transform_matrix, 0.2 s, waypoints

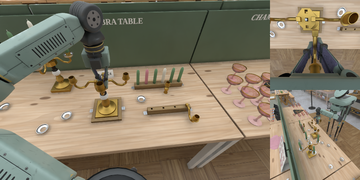R 646 -47 1013, 1 -1 -100, -26 -97 1, 10. Base. Camera 233 -30 1353, 66 -26 -70, -36 -93 0
matrix: 0.966 -0.260 0.014 0.646 -0.260 -0.966 -0.011 -0.047 0.016 0.007 -1.000 1.013; gripper: 0.010
base: 0.000 0.000 0.000

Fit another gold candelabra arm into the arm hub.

matrix: 0.965 -0.261 0.016 0.660 -0.260 -0.965 -0.009 -0.022 0.018 0.005 -1.000 0.997; gripper: 0.000
